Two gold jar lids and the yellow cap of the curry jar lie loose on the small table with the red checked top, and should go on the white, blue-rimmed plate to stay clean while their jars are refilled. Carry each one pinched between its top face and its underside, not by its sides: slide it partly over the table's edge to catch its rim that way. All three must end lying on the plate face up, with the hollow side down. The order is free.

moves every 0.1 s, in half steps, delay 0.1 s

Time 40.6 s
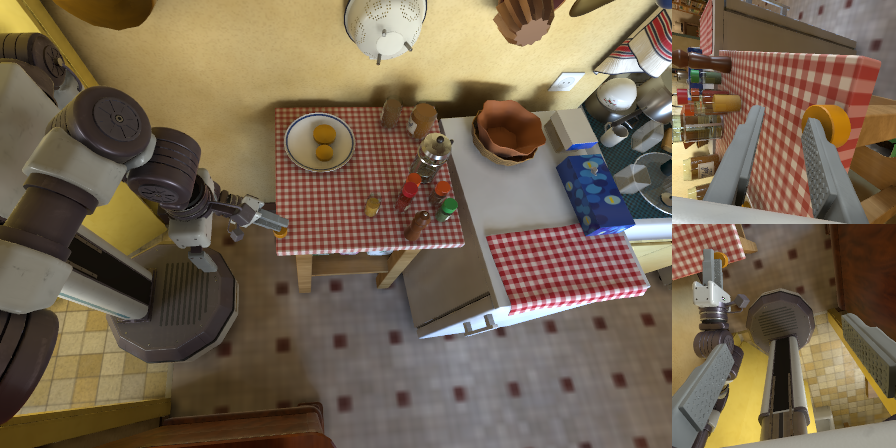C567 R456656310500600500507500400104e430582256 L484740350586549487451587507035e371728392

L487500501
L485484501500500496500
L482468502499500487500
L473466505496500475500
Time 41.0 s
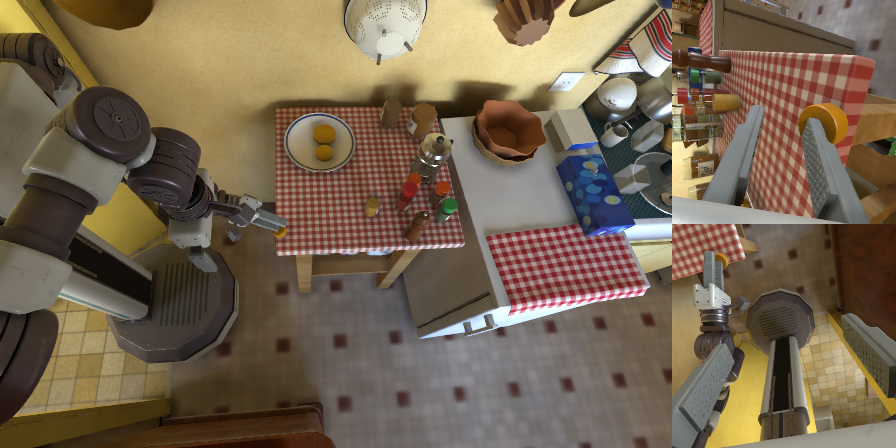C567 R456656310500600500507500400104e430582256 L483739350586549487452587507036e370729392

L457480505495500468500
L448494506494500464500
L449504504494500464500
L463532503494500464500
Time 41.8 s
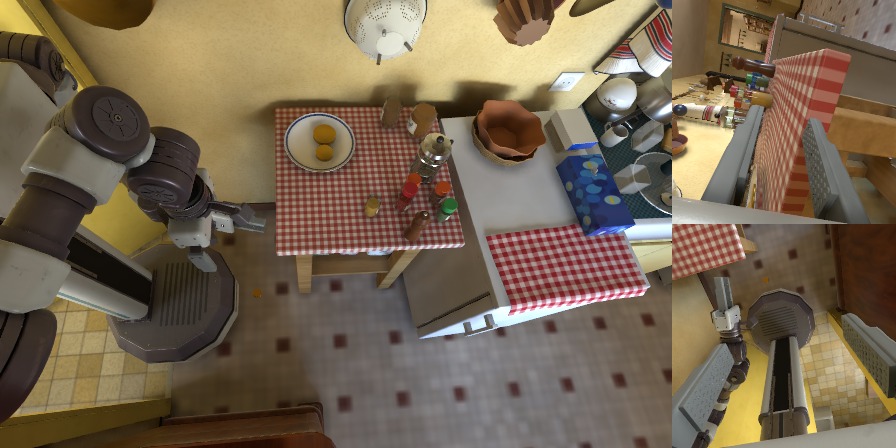C567 R456656310500600500507500400104e430582256 L471744352598509485491600501036e353728402

L529506496499500491500
L522498498
hold
hold
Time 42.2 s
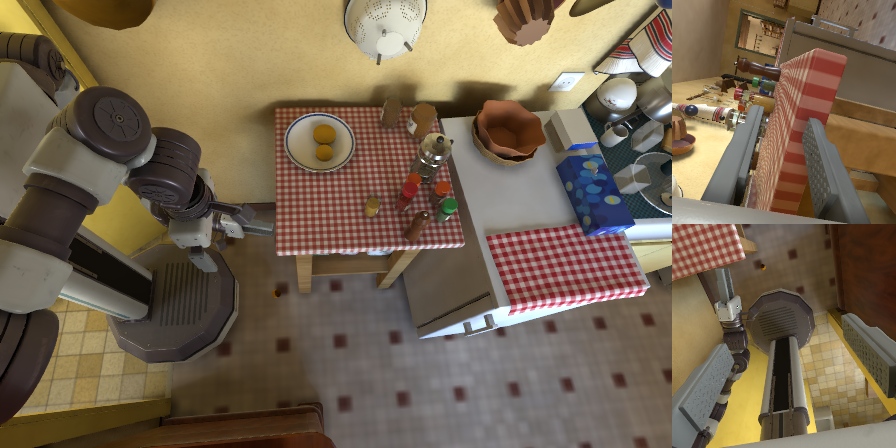C567 R456656310500600500507500400104e430582256 L477747351599502485498600500036e358728399

hold
hold
hold
hold
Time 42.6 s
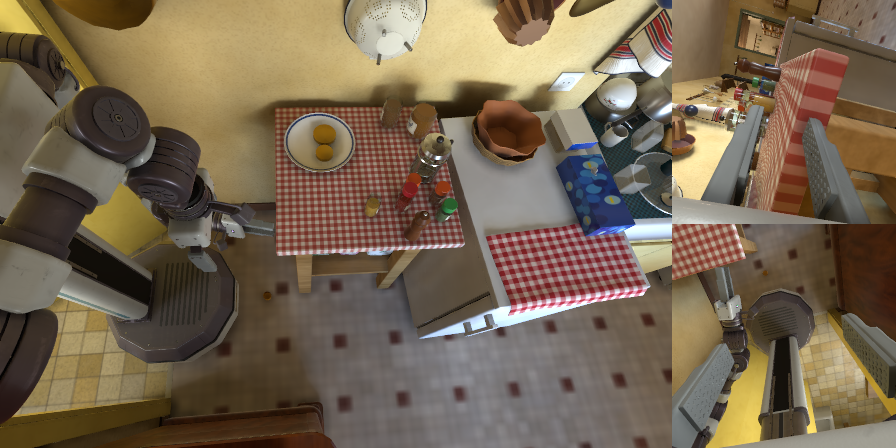C567 R456656310500600500507500400104e430582256 L477747351599502485498600500036e359728399

L498500499
hold
hold
hold
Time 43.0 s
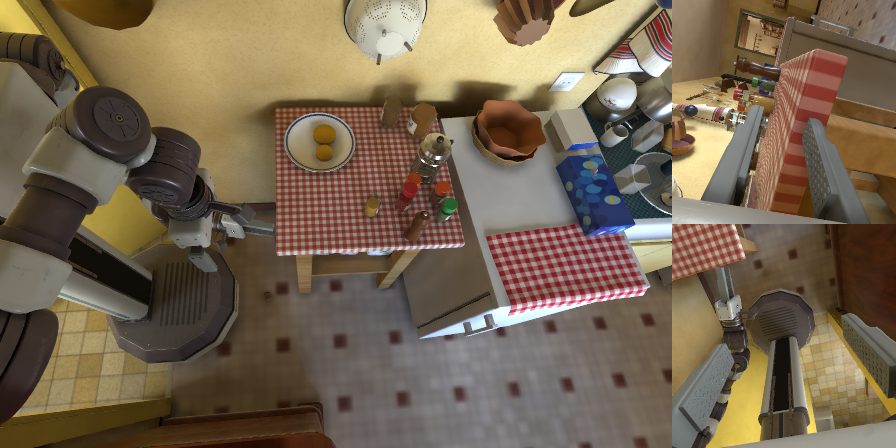C567 R456656310500600500507500400104e430582256 L477747350599502485498600500036e359728399

E496508
E486532
E471565
E458598
E449617
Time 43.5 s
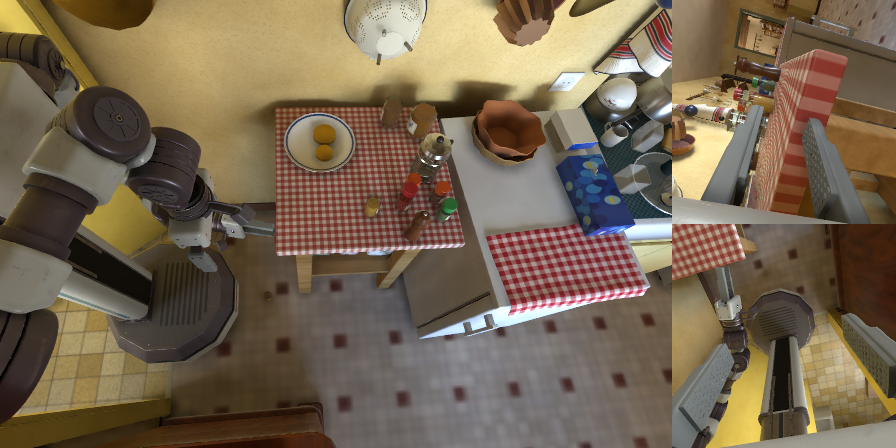C567 R456656310500600500507500400104e430582256 L477747350599502485498600500036e359728399

E450616
E458595
E473561
hold
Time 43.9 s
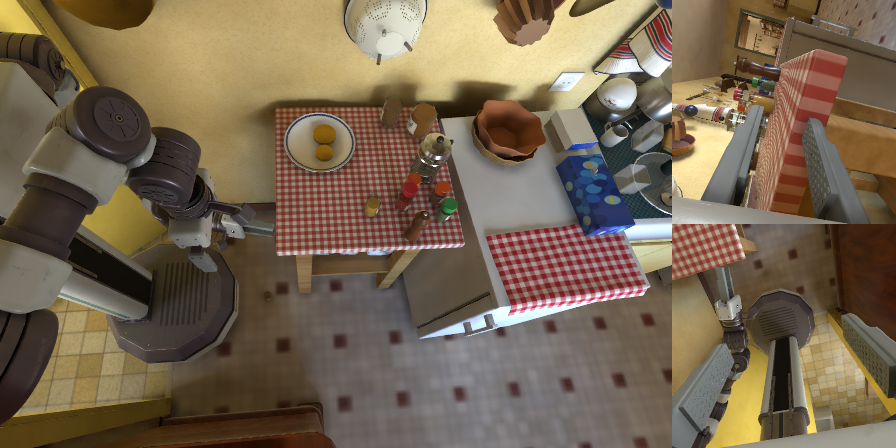C567 R456656310500600500507500400104e430582256 L477747350599502485498600500036e359728399

hold
hold
hold
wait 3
L500498500e510500505
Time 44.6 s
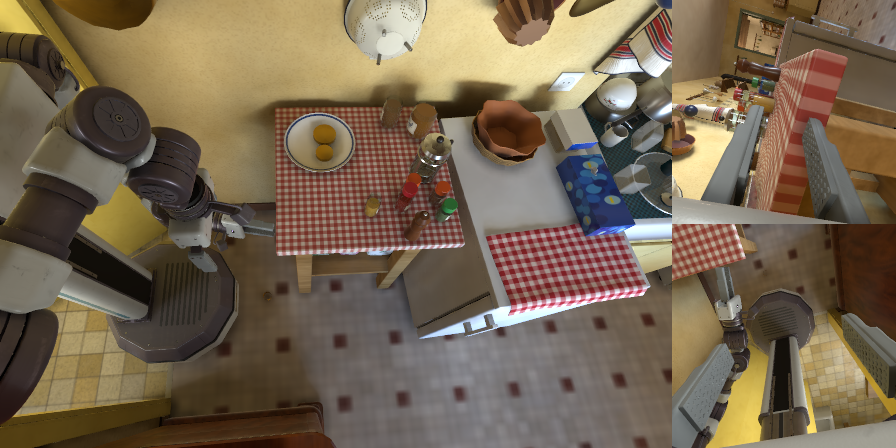C567 R456656310500600500507500400104e430582256 L477747350599502485498600500036e359728399

Le519500513
L498500500e525500520
L476502501e503498516
L450504499e473498512
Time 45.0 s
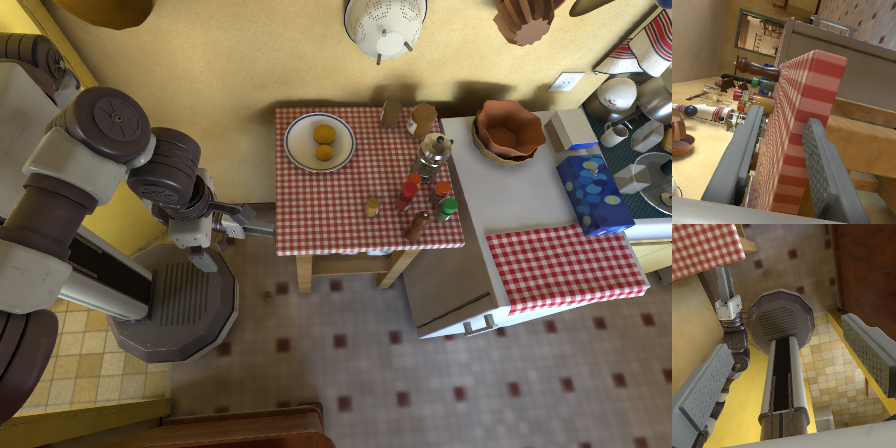C567 R456656310500600500507500400104e430582256 L477747350599502485498600500036e361728401

L434516498499500510500
L438530496501500522500
L456540499502500534500
L472546500502500540500
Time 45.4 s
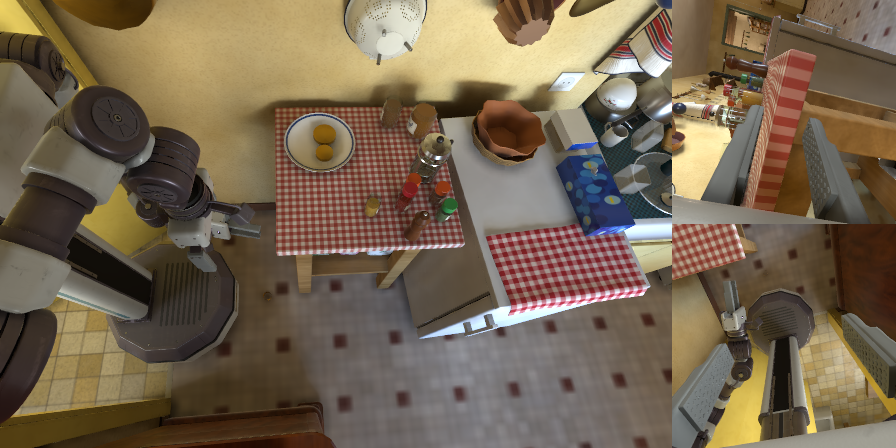C567 R456656310500600500507500400104e430582256 L465751350598512485488599501036e354728404

L484546503499500542500
L486546501499500542500
L486544501499500542500
L486542501502500540500
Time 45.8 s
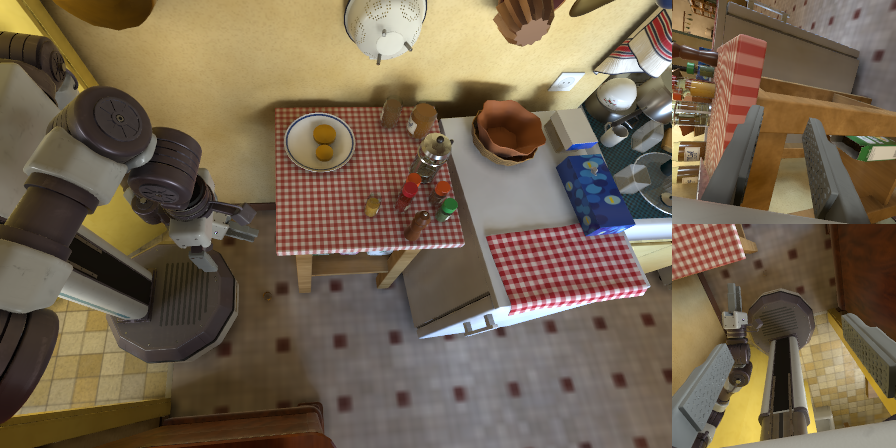C567 R456657310500600500507500400104e430582256 L462761350591539485461592501036e352727404

L484542501501500542500
L484542501501500542500
L484542501499500542500
L484542503499500542500
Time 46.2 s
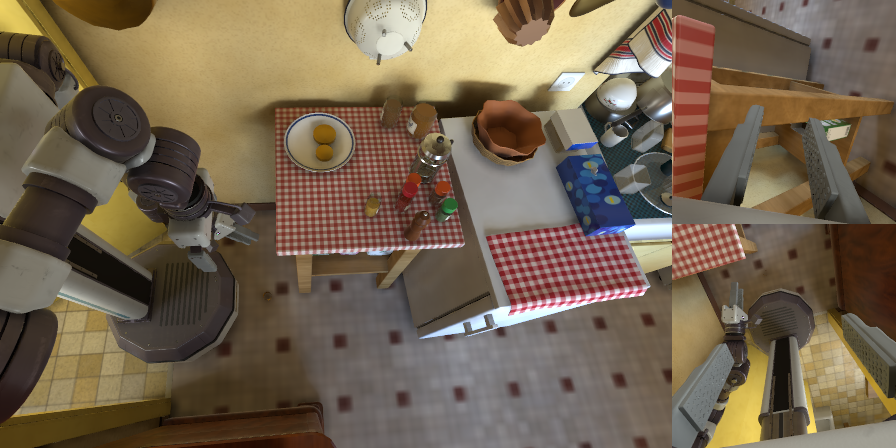C567 R456656310500600500507500400104e430582256 L459769350576563486437577501036e355728403

L484540503501502542500
L484540503501502542500
L484540501501500542500
L482542501499500542500
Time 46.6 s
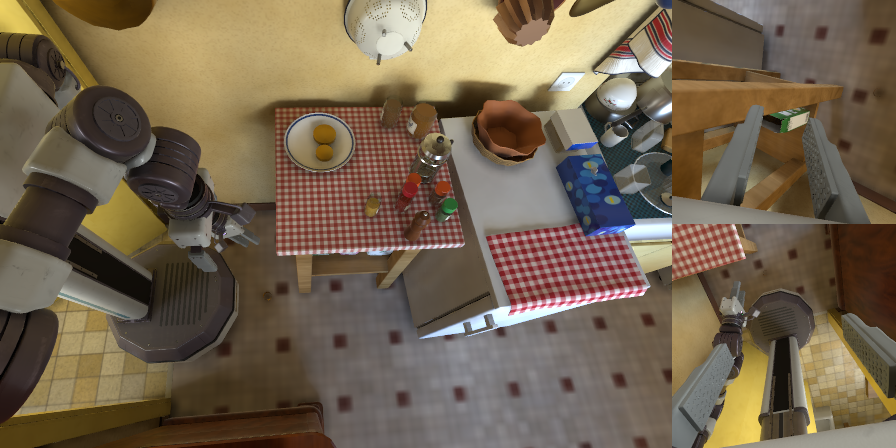C567 R456656310500600500507500400104e430582256 L457778351556582485417556502036e361728401

L482540501500500540500
L480542503501500542500
L482540501501500542500
L482540501499500542500
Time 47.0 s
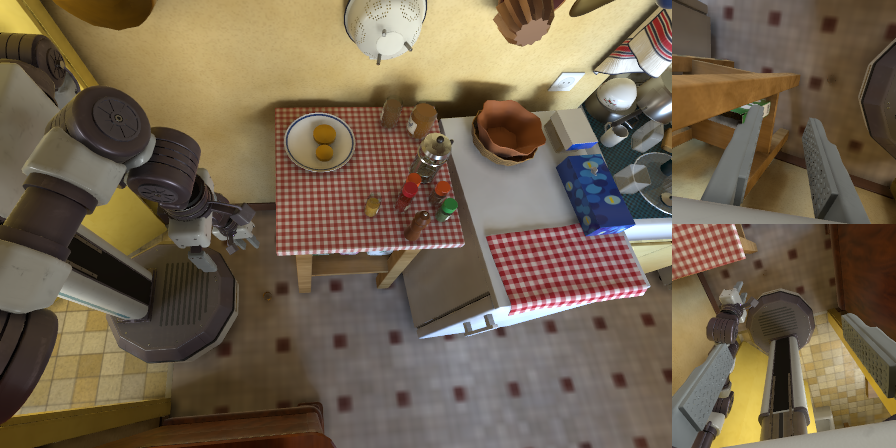C567 R456656310500600500507500400104e430582256 L453786351530594486405531502036e364729390

L482540501500500540500
L484538501500500536500
L488526501500502528500
L490516501501500518500
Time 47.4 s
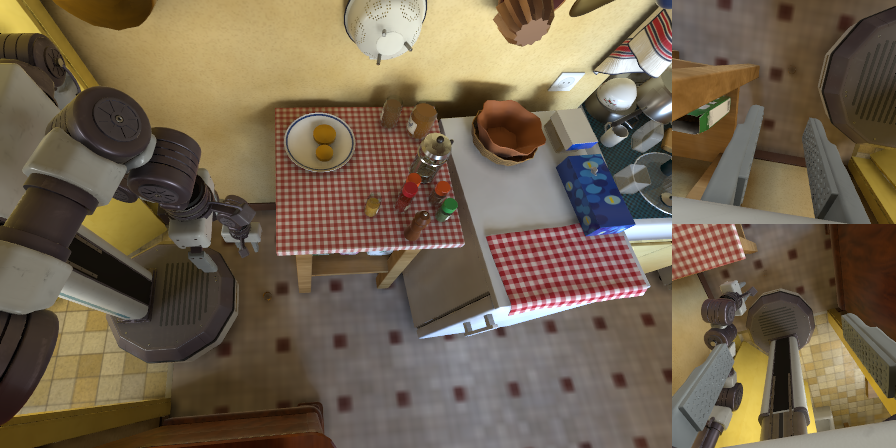C567 R456656310500600500507500400104e430582256 L450794351505599486400505502036e373727378

L494506502
hold
hold
hold
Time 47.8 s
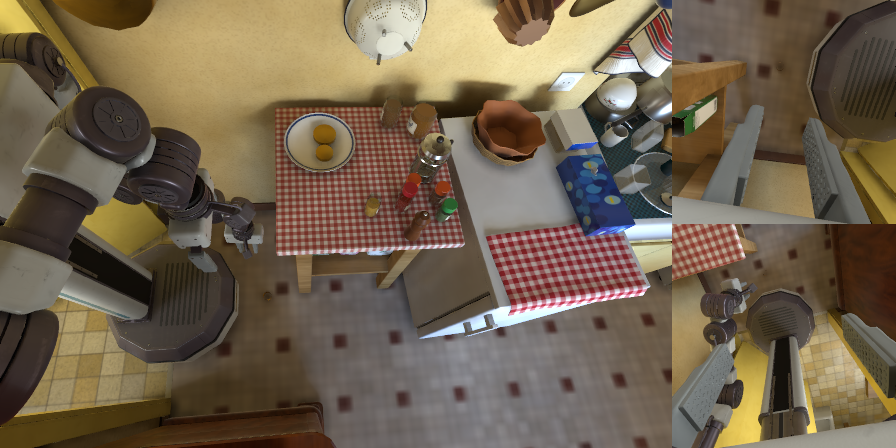C567 R456656310500600500507500400104e430582256 L450796351499599486400500502036e377727376

hold
R498500502
R498504502 L498504500
R496510502e502512502 L498510500e504510498
R496518502e502522502 L498518502e504520498
R498524502e500530502 L500524502e504530498
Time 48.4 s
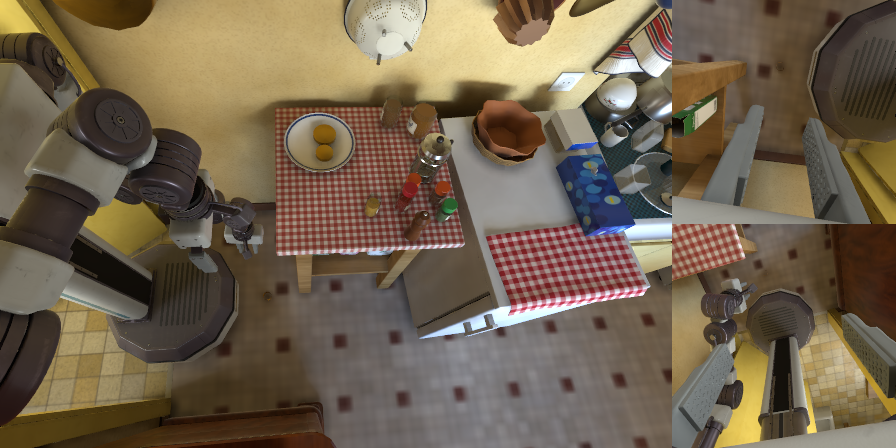C567 R456657310500600500507500400104e430583256 L449797351500599486400500502036e377727377

R498530502e502534502 L498530500e504534498
R498538502e502540502 L498538500e504540498
R496546502e502546502 L498544500e504544498
R498552502e504552500 L498552502e504546498
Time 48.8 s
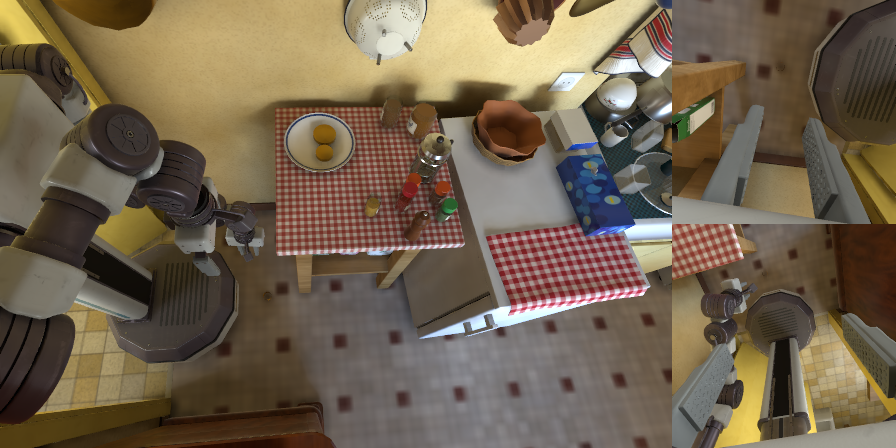C567 R456664310500600500507500400104e430590256 L450803351500599486400500502036e377734376

R498556502e506554500 L500556502e506546500
R498552502e506552500 L500554502e506546500
R496546502e502548500 L500546500e504546500
R496544502e502548500 L498544500e502546498
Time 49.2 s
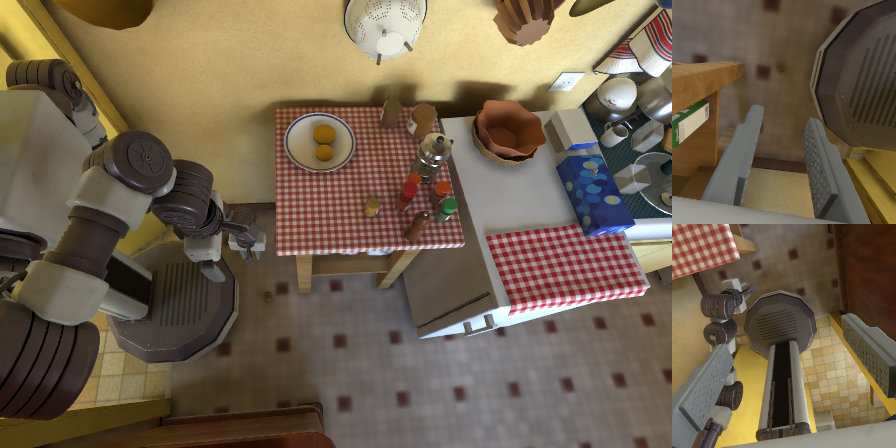C567 R456675310500600500507500400104e431600256 L450814351500599486400500502036e377743376

R496544502e502548502 L498544500e502546498
R498544500e502548502 L498544502e504546500
R498544502e502548502 L498544502e504546500
R498542502e502546502 L498542502e504546500
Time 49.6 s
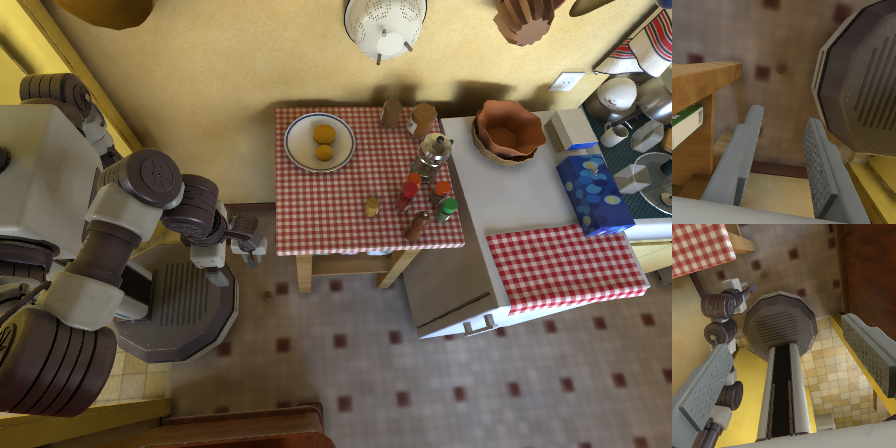C567 R456684310500600500507500400104e431609256 L450823351500599486400500502036e377752376

R498544502e502546502 L498544500e504544498
R498542502e502544502 L498544500e504544498
R496544502e502546502 L498544500e504544498
R496544502e502546502 L500544500e504544500
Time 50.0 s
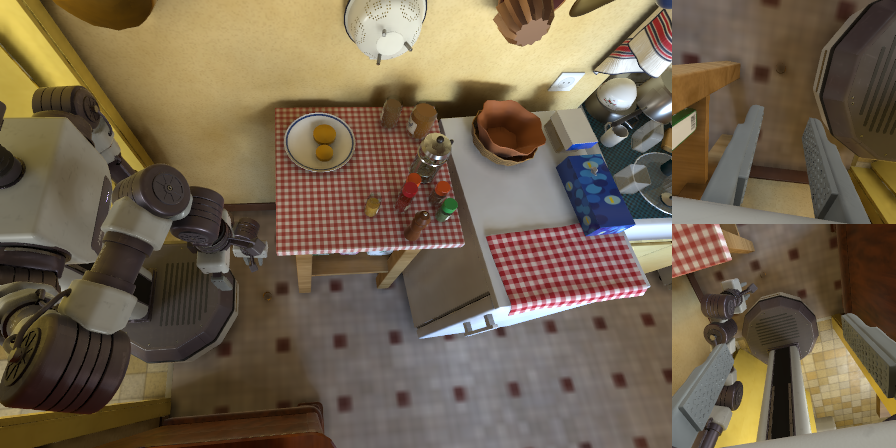C567 R456693310500600500507500400104e431618256 L449832351500599486400500502036e377761376

R498544502e502548500 L500544500e504544500
R498544500e502546502 L500544502e504544500
R498542502e502546502 L498542502e502544498
R498542502e502544502 L498542502e502544498
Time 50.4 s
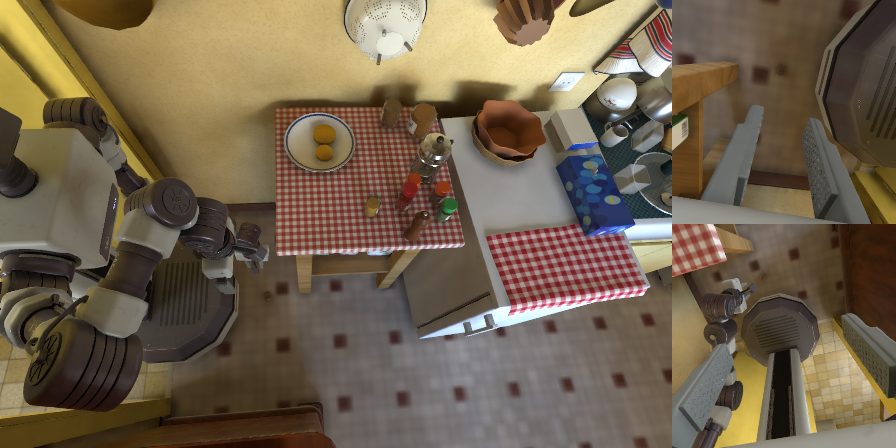C567 R456702310500600500507500400104e431627256 L450841351500599486400500502036e377770376

R498542502e502546502 L498542500e502544498
R498542502e502546502 L498542500e504544500
R498542502e502546502 L500542500e504544500
R496542502e500544502 L500542502e504544500
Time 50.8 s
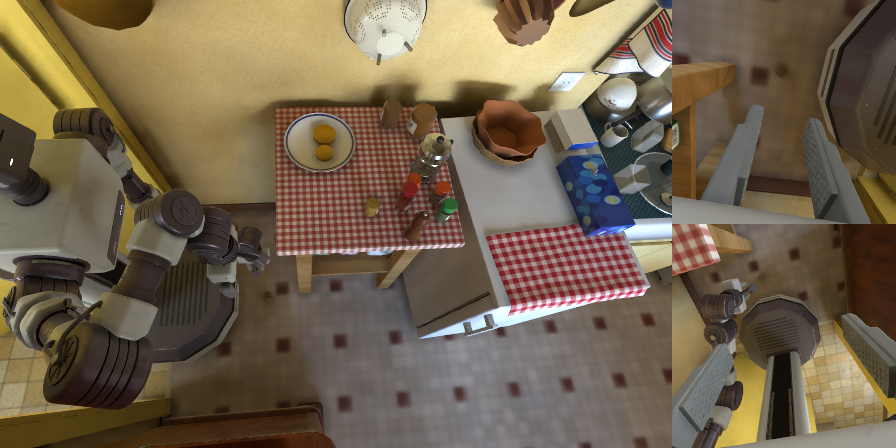C567 R456710310500600500507500400104e431636256 L449850351500599486400500502036e377779376

R496544500e502546500 L500544502e504544498
R498544500e502546500 L498544500e502544498
R498542502e502546502 L498542500e502544500
R498544502e502546502 L498544500e502544500
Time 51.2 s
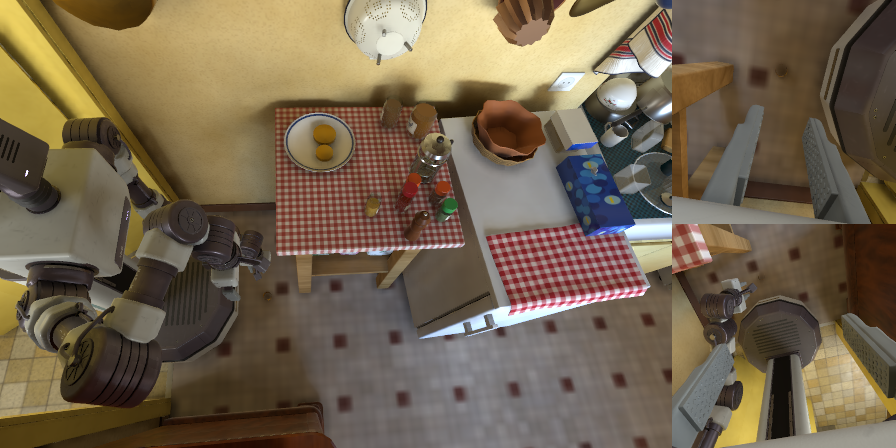C567 R456719310500600500507500400104e431644256 L450858351500599486400500502036e377787376

R498542502e502546502 L500542502e504544500
R498544502e502546502 L498544500e504544498
R498540502e500544502 L500540500e502544498
R498544502e502546502 L498544500e502544500
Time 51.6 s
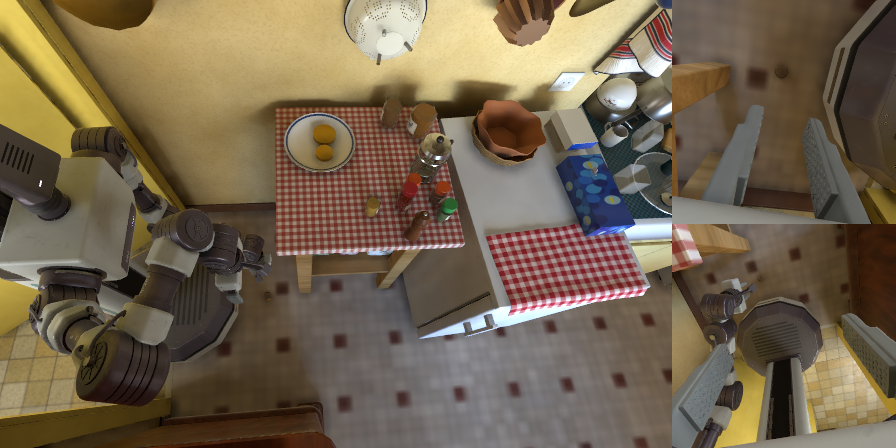C567 R456728310500600500507500400104e431653256 L450867351500599486400500502036e377796376

R498544500e502548500 L500544500e504544500
R498544500e502546500 L498544502e504544500
R498544502e502546500 L500542502e502544498
R498542502e502546502 L498542500e502544498
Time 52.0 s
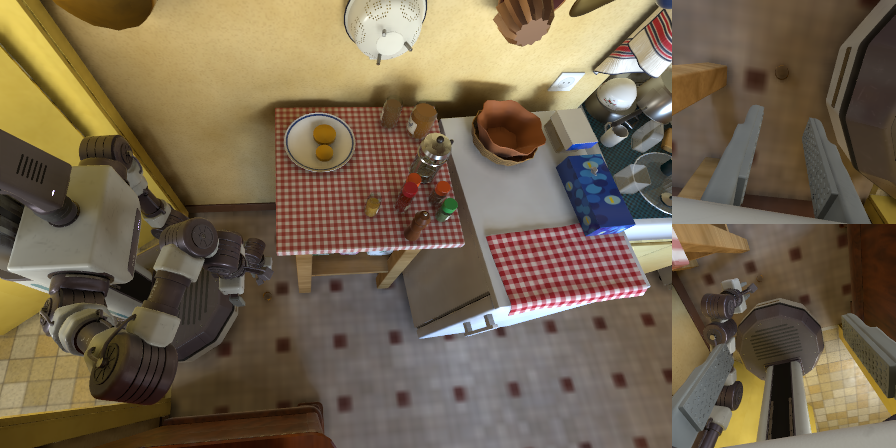C567 R456737310500600500507500400104e431662256 L450876351500599486400500502036e377805376

R498542502e502546502 L500542500e502544498
R498542502e500544502 L498542500e502544500
R498542502e500544502 L500542500e504544500
R498542500e502546502 L498542500e502544500
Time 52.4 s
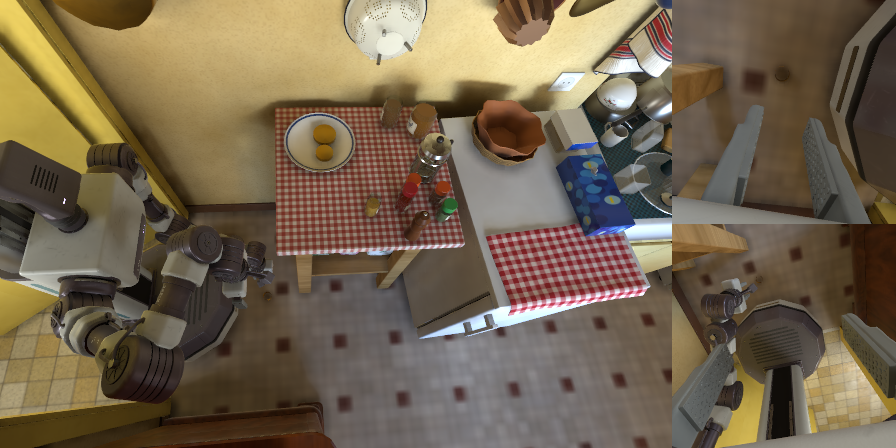C567 R456746310500600500507500400104e431671256 L450885351500599486400500502036e377814376

R498540500e500544502 L500540502e502544500
R498534500e498540502 L500534502e500544500
R498526502e496534504 L500528500e502538498
R498520502e500526504 L498520500e502528498
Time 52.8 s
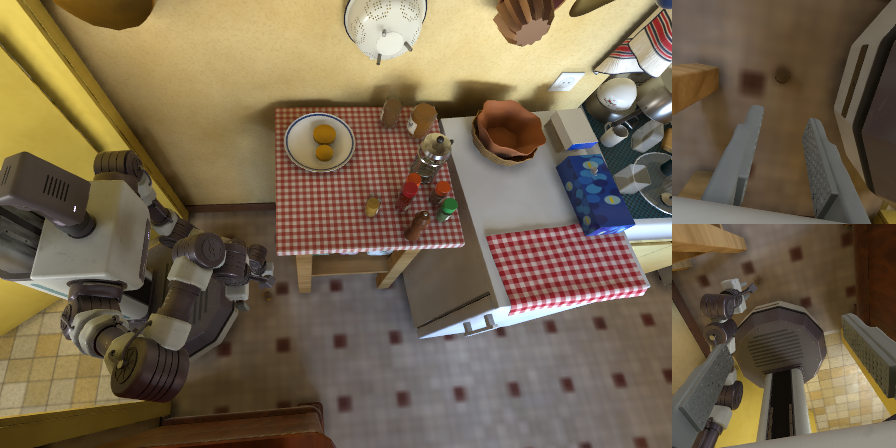C567 R456753310500600500507500400104e430679256 L450893351500599486400500502036e377822376

R498512502e502516502 L498512500e502514498
Le502504500
L500502500
L500500500
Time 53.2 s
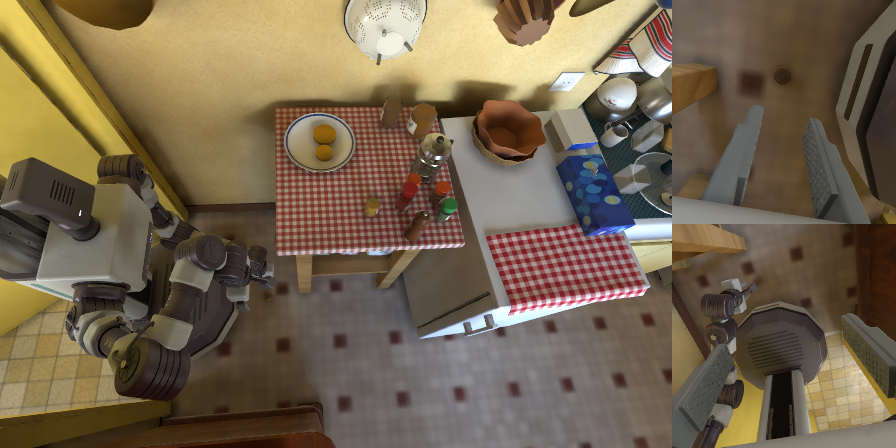C567 R456756310500600500507500400104e430682256 L449896351500599486400500502036e377826376

hold
hold
R498502500 L500502500
R498510500e502512502 L500510500e502510500
R498522502e502524502 L500522500e502524500
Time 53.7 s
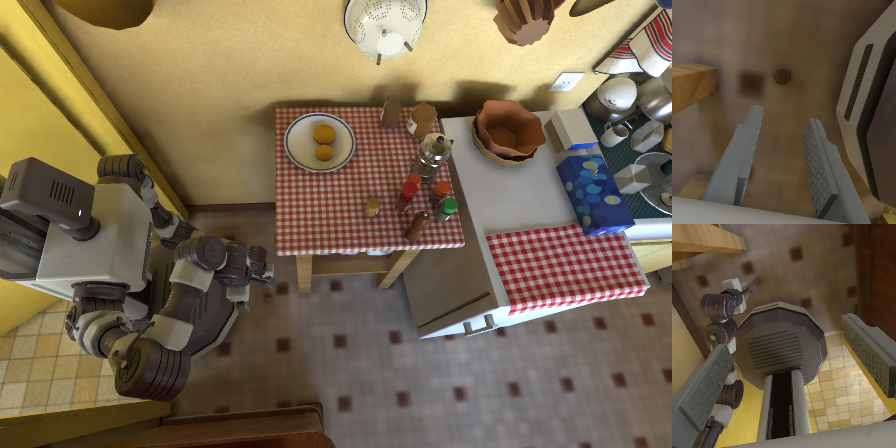C567 R456757310500600500507500400104e430682256 L449896351500599486400500502036e377826376

R498534502e500538502 L498534500e502538500
R498542502e502546502 L498542502e502544500
R498552500e504552500 L500552502e504546498
R498556500e506554498 L500556500e504546498
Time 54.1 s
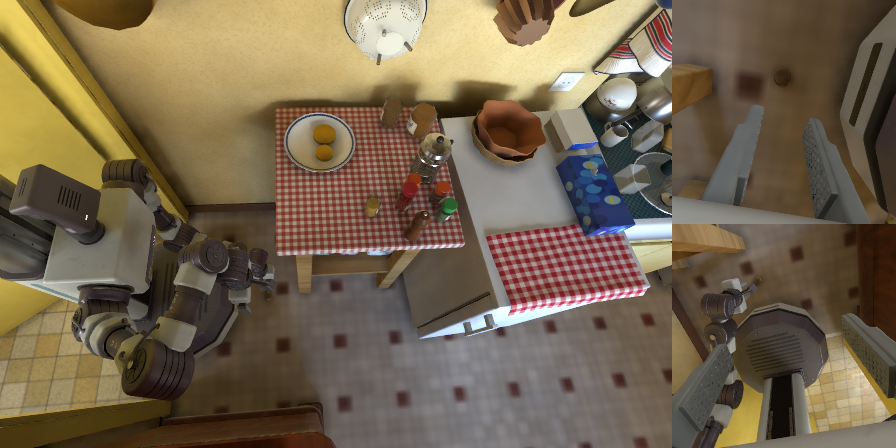C567 R456764310500600500507500400104e430689256 L449903351500599486400500502036e377832376

R498552502e504552500 L500552498e504546498
R498548502e504550500 L498548500e502546500
R498544502e502546502 L500544502e502546500
R498544500e502546502 L500544502e502544500
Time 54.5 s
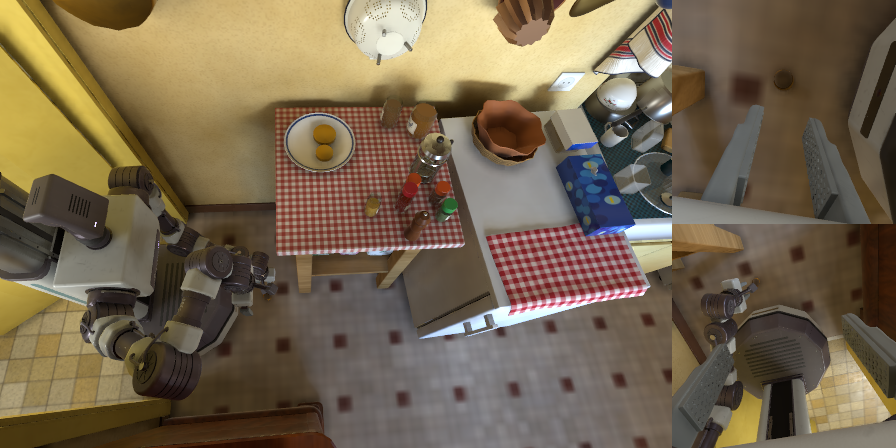C567 R456775310500600500507500400104e431699256 L449914351500599486400500502036e377842376

R498544502e502546502 L500544500e502544500
R498542502e502546502 L498542500e502544500
R498544502e502546502 L498544500e502544500
R498540500e500544502 L500540500e502544498
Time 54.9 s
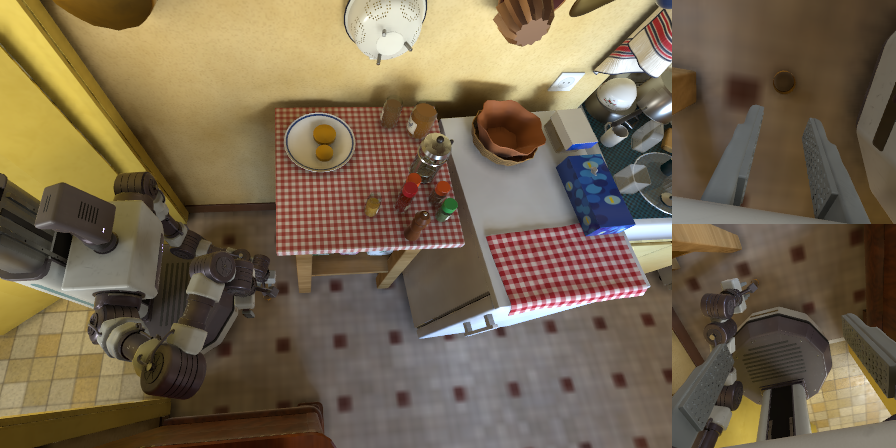C567 R456784310500600500507500400104e431708256 L449923351500599486400500502036e377850376

R498542500e500544502 L500542500e502544498
R500542500e500546502 L500542500e502544498
R500544502e502546502 L498544500e502544500
R498544502e502546502 L500544500e502544500
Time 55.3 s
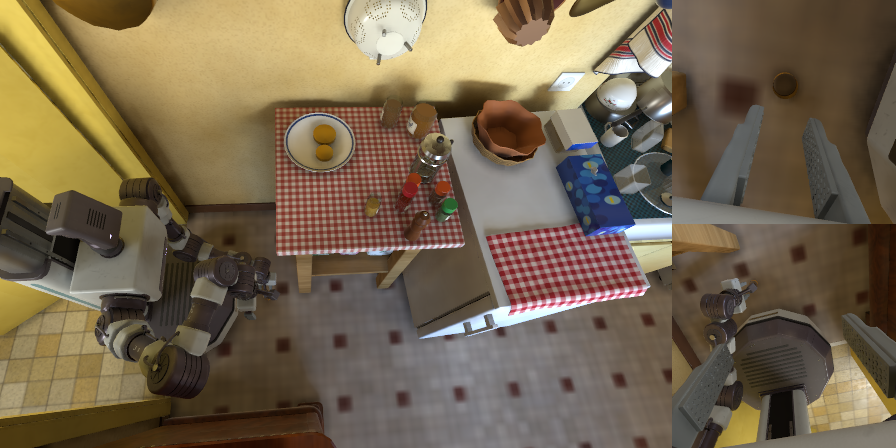C567 R456792310500600500507500400104e431716256 L449931351500599486400500502036e377859376

R498544502e502548500 L500546500e502546500
R498542500e502548500 L500544500e502546500
R498540500e500546502 L500540500e500546500
R498534500e496540504 L500534500e500546500
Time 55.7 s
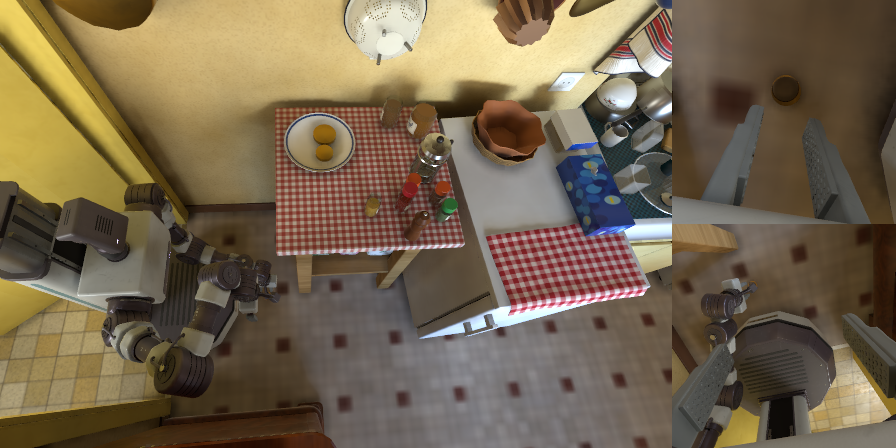C567 R456801310500600500507500400104e431725256 L449940351500599486400500502036e377868376

R500522502e496528504 L500522500e500536498
R500510502 L498510500
hold
hold
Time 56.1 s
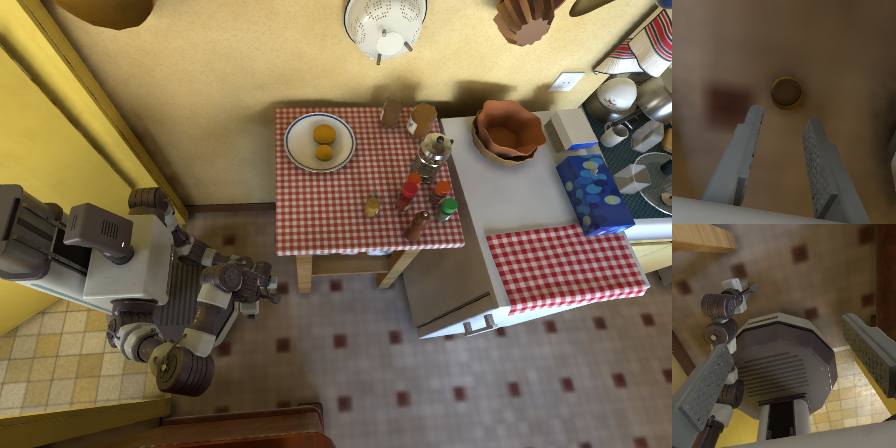C567 R456805310500600500507500400104e430731256 L449944351500599486400500502036e377875376

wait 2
R498500500
L504510498504504500500
L515532491514508499500
L523556487522512497500
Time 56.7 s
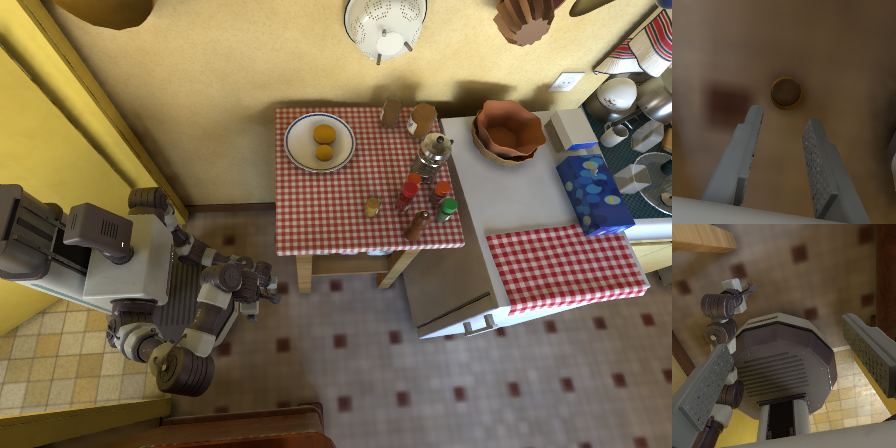C567 R456805310500600500507500400104e430731256 L449945351499599487400500503036e377875377

L525570486526512498500
L521570491522510497500
L512556495514506499500
L504542502e532488496
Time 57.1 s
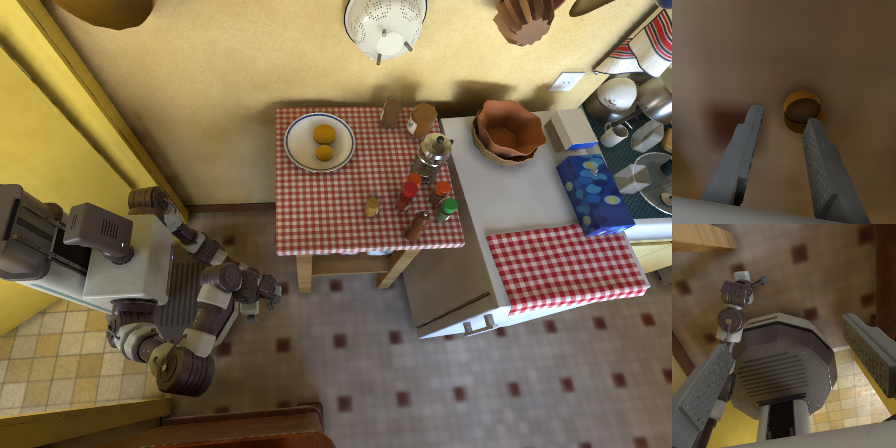C567 R456805310500600500507500400104e430731256 L454958348500600503401500510036e391872378

L499528510
L499520522
L498510532
L499502548
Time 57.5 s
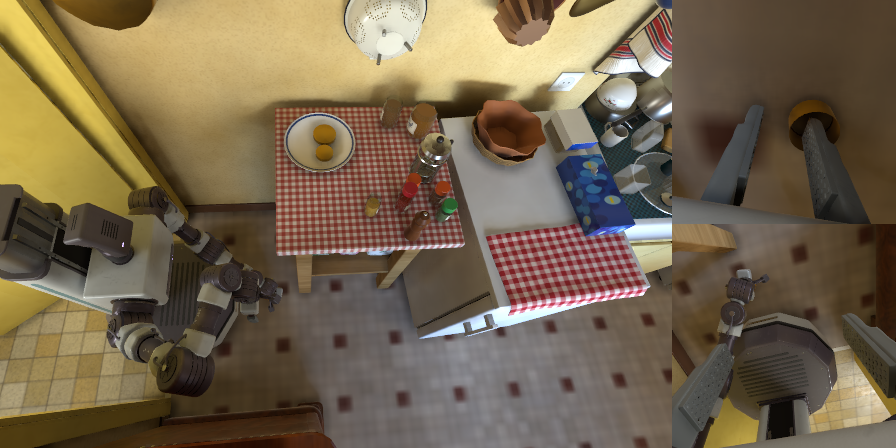C567 R456805310500600500507500400104e430731256 L454964350500600505401499512036e395871378

L498498566
L497498582
L497500586
L495500586
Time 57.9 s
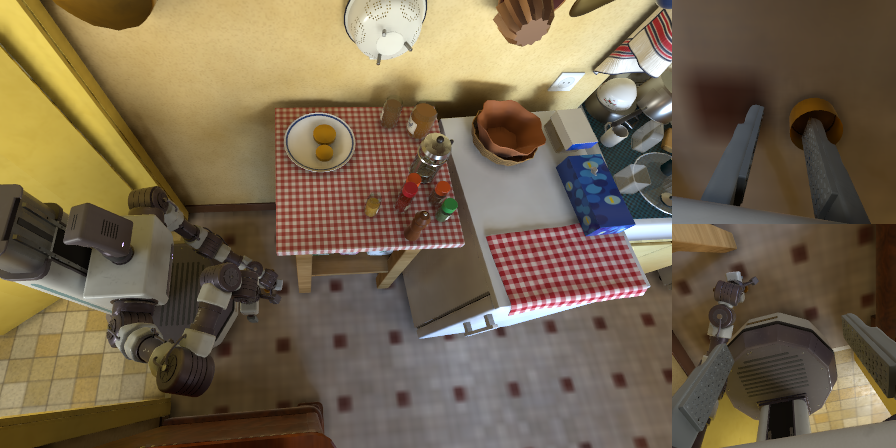C567 R456805310500600500507500400104e430731256 L454965362500600505401500512036e391873385

L497498584
L497498588
L499500586
L497500580
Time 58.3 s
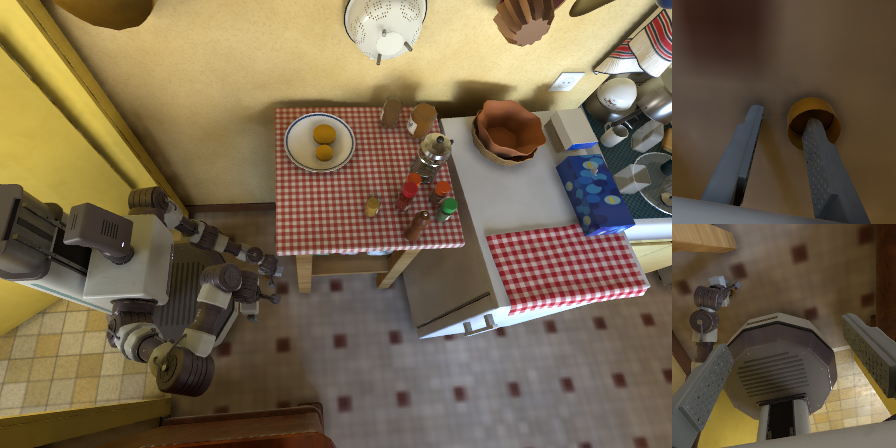C567 R456805310500600500507500400104e430731256 L453965379500600505401500511036e387874394

L496500570
L497498554
L499498544
L500490528
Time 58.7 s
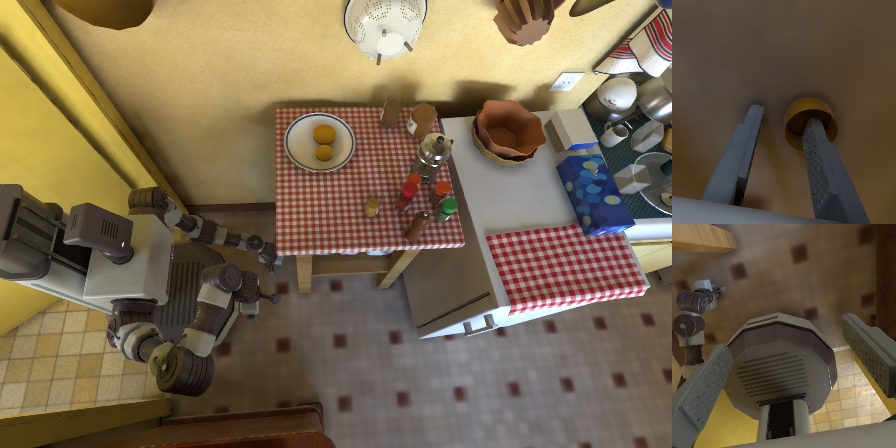C567 R456805310500600500507500400104e430731256 L453965393500600505401500511036e385874400

L499470514
L498456500494498500503
L496456496484496499500
L492468498474492500505e487506455
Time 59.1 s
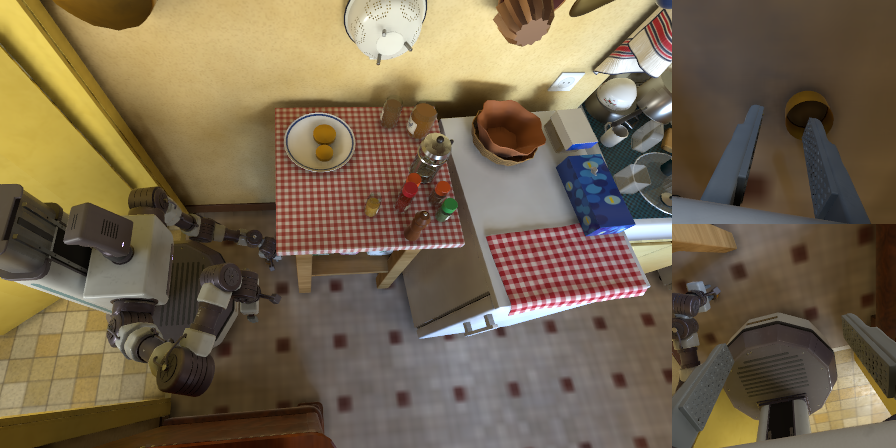C567 R456805310500600500507500400104e430731256 L453960397500600504401500511038e383875401

L490482501466490500500
L488490501462490500504
L490494503462490500500
L490492501462488500504
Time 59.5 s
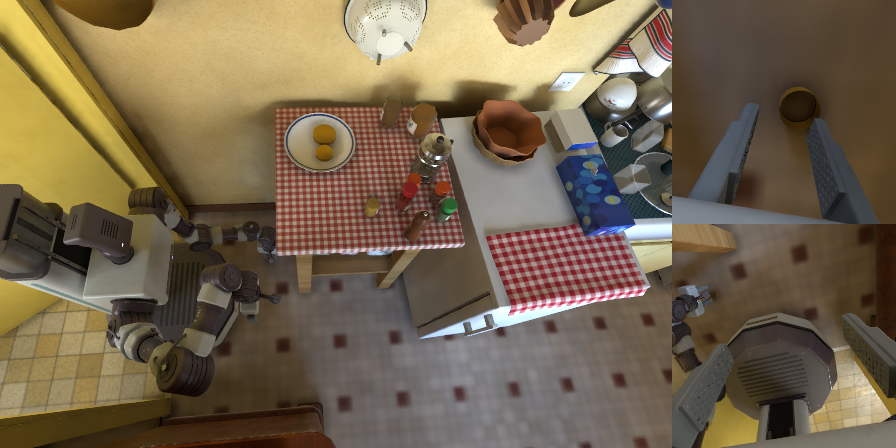C567 R456805310500600500507500400104e430731256 L451956397501598483400502505047e382876392

L490492503462488500500
L488492503460488500504
L490492503460488500500
L490492503462488502504
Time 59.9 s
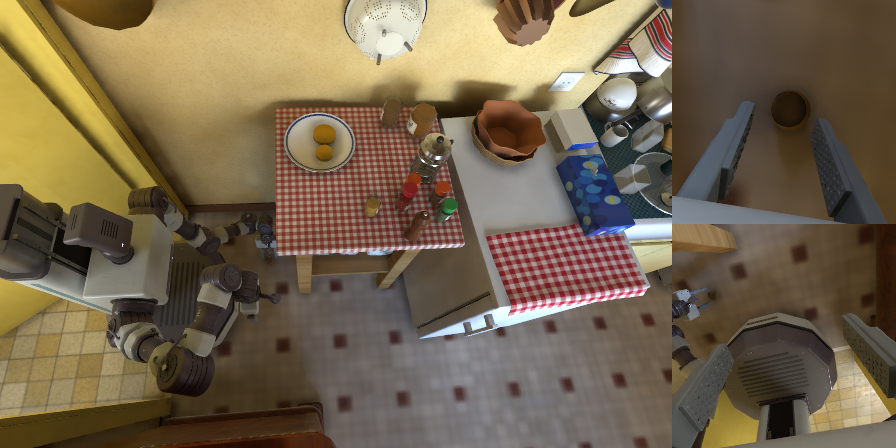C567 R456805310500600500507500400104e430731256 L449955397504590458400503497054e390873389

L490492503462490502500
L490492503466490500500
L494492504474492498500
L496494502484496499500
